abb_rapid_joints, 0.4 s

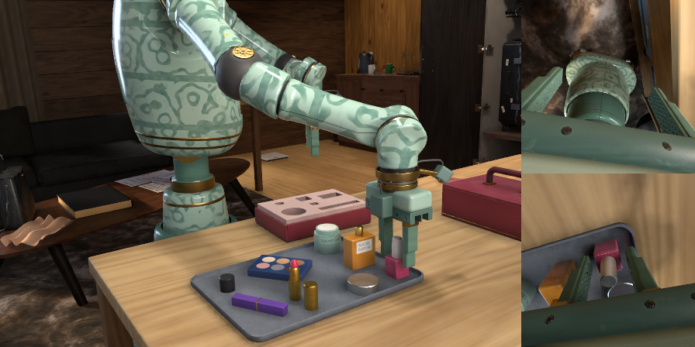R joints 33 54 -31 49 88 -84 -20, 416 -596 42, 1 -1 -100, 43 -90 1, 43. L joints 58 18 -86 104 90 -111 121, 347 24 114, 0 0 -100, 0 -100 0, 110. Torso joints 372. Base. Camera 185 -1395 394, 1 97 -24, 100 -2 -5
T_ROB_R: MoveAbsJ [32.8,53.8,-30.6,49.3,87.8,-83.9,-19.7], vmax, fine, tool0;
T_ROB_R: g_MoveTo 43.5;
T_ROB_L: MoveAbsJ [57.9,17.7,-85.8,104.4,89.8,-111.4,121.2], vmax, fine, tool0;
T_ROB_L: g_MoveTo 110.0;
Set_torso [371.7];
Set_base [0.0,0.0,0.0];

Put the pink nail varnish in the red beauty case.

T_ROB_R: MoveAbsJ [32.8,53.5,-30.7,48.8,87.3,-83.4,-20.1], vmax, fine, tool0;
T_ROB_L: MoveAbsJ [57.9,17.7,-85.7,104.4,89.8,-111.4,121.1], vmax, fine, tool0;
